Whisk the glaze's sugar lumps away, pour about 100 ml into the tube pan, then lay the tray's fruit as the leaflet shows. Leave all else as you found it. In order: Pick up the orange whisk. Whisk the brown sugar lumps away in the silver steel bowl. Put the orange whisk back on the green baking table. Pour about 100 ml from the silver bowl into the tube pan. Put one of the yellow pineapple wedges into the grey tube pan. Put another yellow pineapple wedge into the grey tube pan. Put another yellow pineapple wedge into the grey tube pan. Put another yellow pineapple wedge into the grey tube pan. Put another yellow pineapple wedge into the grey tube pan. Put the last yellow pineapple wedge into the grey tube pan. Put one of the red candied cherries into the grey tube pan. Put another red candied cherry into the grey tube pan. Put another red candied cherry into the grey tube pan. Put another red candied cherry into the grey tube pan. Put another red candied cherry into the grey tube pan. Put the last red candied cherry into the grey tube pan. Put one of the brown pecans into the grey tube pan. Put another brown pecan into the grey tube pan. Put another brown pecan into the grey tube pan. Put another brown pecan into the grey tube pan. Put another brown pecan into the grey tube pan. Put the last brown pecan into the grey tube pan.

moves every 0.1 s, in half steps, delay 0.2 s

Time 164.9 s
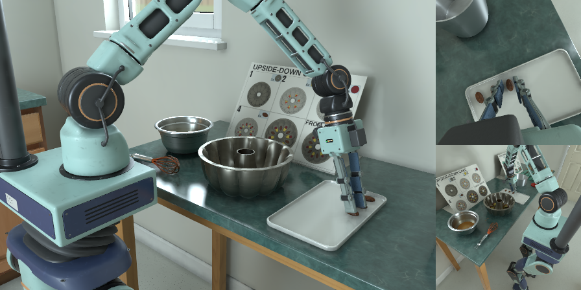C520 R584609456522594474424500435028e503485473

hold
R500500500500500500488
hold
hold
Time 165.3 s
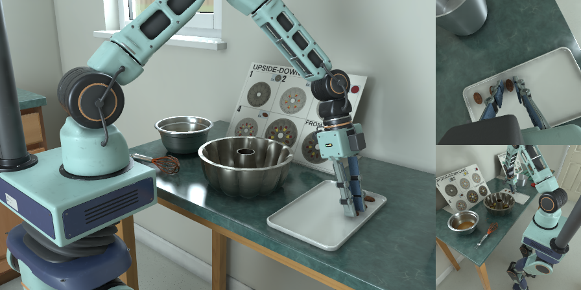C520 R584611456522594474424500435028e504486473

hold
hold
hold
R500484500500502500500
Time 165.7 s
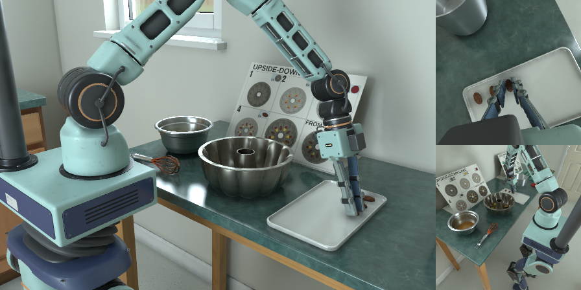C520 R584611456522594474424500435018e504486473

R500462500
R498428501500502500500e472462481
R494402502500504500500
R475392514500506500500
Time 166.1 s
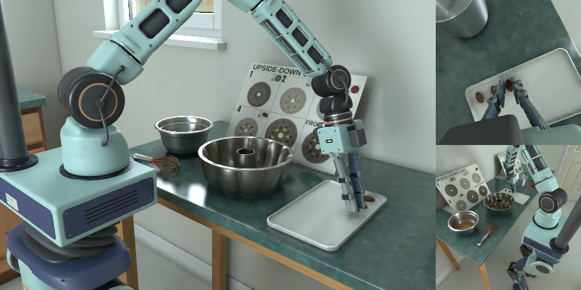C520 R584607456522594474424500435018e503484473

R450402529500506500500
R422432548500506500500
R400464558498506501500
R392486565498506501500
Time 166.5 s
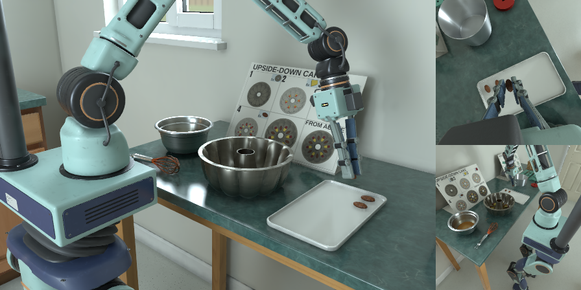C520 R579586459522594474422501438018e491472469

R388494566499506502500
R387496564499506502500
R393498562501506502500
R406504557501506502500
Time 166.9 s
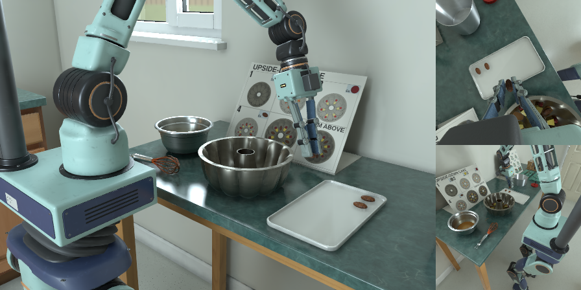C520 R557581472521594472419501441018e474464470

R420514548501506502500
R451526531
R479532512
R495524504
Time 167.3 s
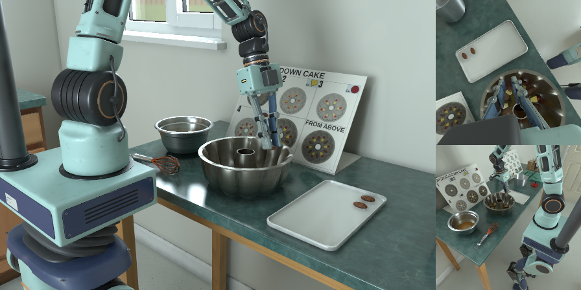C520 R536582484520594472417501444018e463461470

R498510501
hold
hold
R502512499
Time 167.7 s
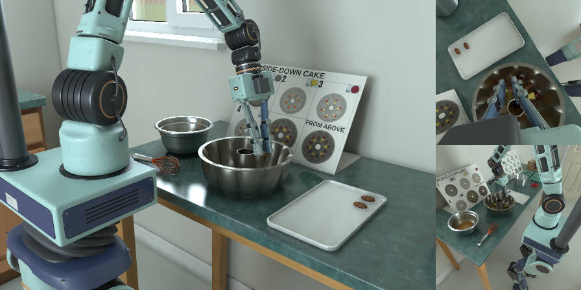C520 R533586486519594471417500445018e463462472

R502530499
R501556498
R501574498
R501578498e536532544
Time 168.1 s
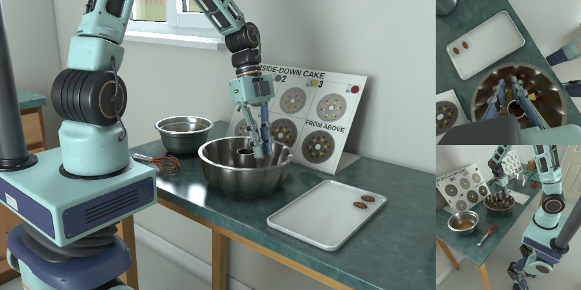C520 R533589485519594472417500445018e464463474

R502568499e532530537
R500548500e520524527
R498532501500500500503e512516519
R500514500e507508508
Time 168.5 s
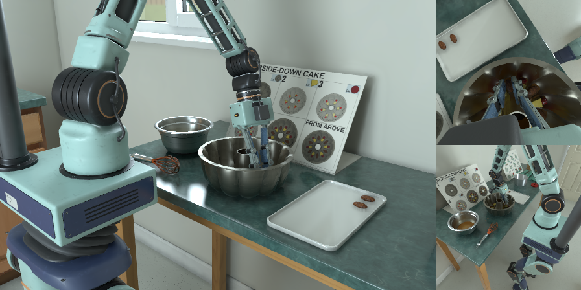C520 R534604485519594471416500445018e471469483

Re502502501
hold
hold
hold
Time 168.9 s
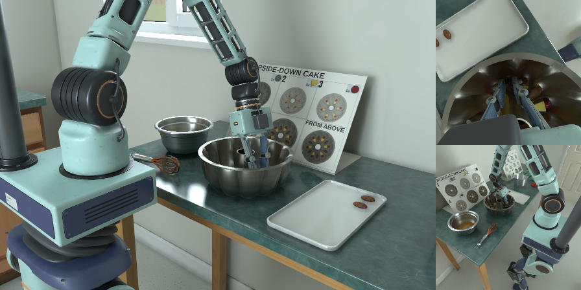C520 R533609485519594471416500445021e472472486

hold
R502486499
R502464499499498498507
R500432500
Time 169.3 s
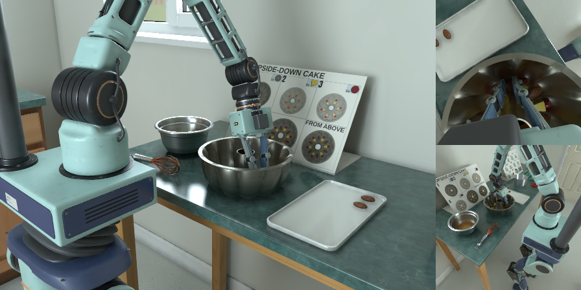C520 R533609485519594471416500445021e473472486

R500408500500496500500
R513400496501492502500
R533410486500492500500
R566448475498492501500
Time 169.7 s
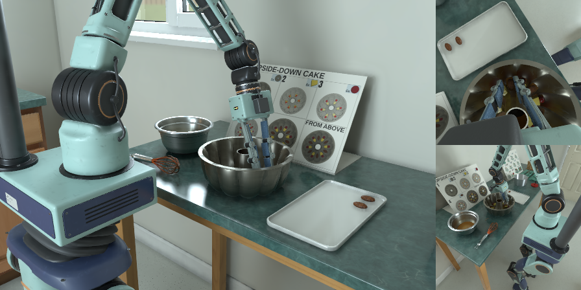C520 R534596485520594472418500443028e467465478

R595480468498490501500
R612504463498488501500
R617510460500488500500
R617512460500488500500
